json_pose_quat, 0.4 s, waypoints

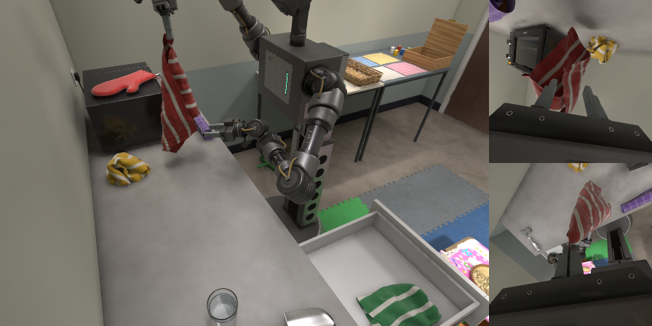R 551 -44 1456, 0 37 -93, -36 -87 -34, 2. L 464 41 1098, 74 -64 -22, 65 76 1, 50. Camera 766 1016 1739, -33 -70 -63, -91 43 0
{"right": {"position": [0.551, -0.044, 1.456], "rotation": [0.185, -0.966, 0.178, 0.036], "gripper": 0.002}, "left": {"position": [0.464, 0.041, 1.098], "rotation": [0.587, 0.274, 0.730, -0.217], "gripper": 0.050}}

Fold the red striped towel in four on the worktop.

{"right": {"position": [0.550, -0.044, 1.457], "rotation": [0.188, -0.966, 0.173, 0.036], "gripper": 0.000}, "left": {"position": [0.489, 0.013, 1.089], "rotation": [0.590, 0.266, 0.732, -0.211]}}
